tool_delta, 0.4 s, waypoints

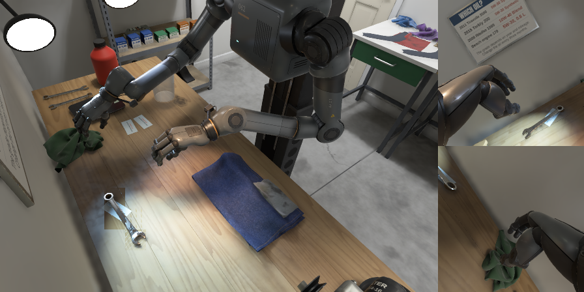R -449 703 763, -34 94 4, -62 -19 -77, 52, tips 17 13 123, 27 81 124, 6 81 124, -16 81 121. L -140 581 528, -60 78 -19, 66 62 42, 30, tips 17 -24 124, 26 -70 125, 6 -70 124, -15 -70 121. Base. Camera 829, 2 71 70, 100 -3 0

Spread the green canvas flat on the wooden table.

R499504583513486483499t500500500i500500500m500500500r500500500 L500500500500500500501t500500500i500500500m500500500r500500500 B500500500
